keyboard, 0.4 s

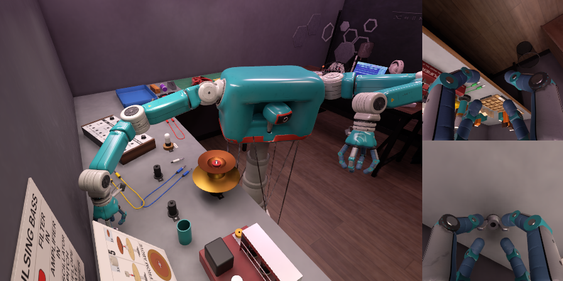R -358 686 494, 0 100 -1, 38 -1 -92, 36, tips 0 -25 123, 25 0 123, 0 24 123, -25 0 123. L 482 477 561, -8 92 -38, 78 29 56, 47, tips 0 30 123, 31 0 124, 0 -30 123, -30 0 123. Base. Camera 725, 0 55 84, 100 0 0

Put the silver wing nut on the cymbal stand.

R> f20 e1
